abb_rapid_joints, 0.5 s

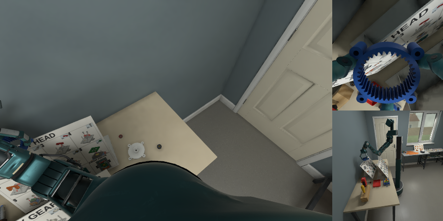R joints -58 52 93 -13 -105 -167, 390 444 316, 0 2 -100, -80 -60 -1, 82, tips 0 -52 152, 43 25 152, -40 23 152. Torso joints 752. Base. Camera 100 -17 785, 55 -13 -82, -23 -97 0
MoveAbsJ [-57.6,51.9,92.7,-13.0,-105.1,-167.3], vmax, fine, tool0;
g_MoveTo 82.1;
Set_thumb [0.0,-52.0,152.3];
Set_index [43.0,24.8,152.4];
Set_middle [-40.2,23.2,152.3];
Set_torso [752.0];
Set_base [0.0,0.0,0.0];

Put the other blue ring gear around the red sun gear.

MoveAbsJ [-69.9,54.2,82.4,-13.5,-96.9,-164.4], vmax, fine, tool0;
g_MoveTo 67.1;
Set_thumb [0.0,-40.1,150.6];
Set_index [30.0,12.8,150.4];
Set_middle [-26.4,15.9,149.5];
